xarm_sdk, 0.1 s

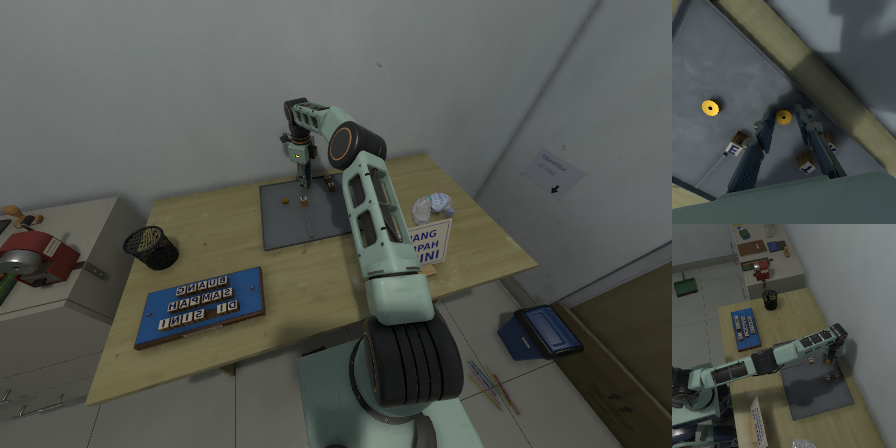R 714 29 29, 0 0 -100, 83 -56 0, 37. Base. Camera -5 113 604, 63 -18 -76, -28 -96 0
arm.set_servo_cartesian([714.0, 28.7, 28.6, 179.8, -0.1, 56.1])
arm.set_gripper_position(228)
base.move(0.0, 0.0, 0.0)

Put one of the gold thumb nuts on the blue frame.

arm.set_servo_cartesian([714.0, 28.7, 28.9, 179.8, -0.1, 56.1])
arm.set_gripper_position(1)
base.move(-0.1, 0.1, 0.0)
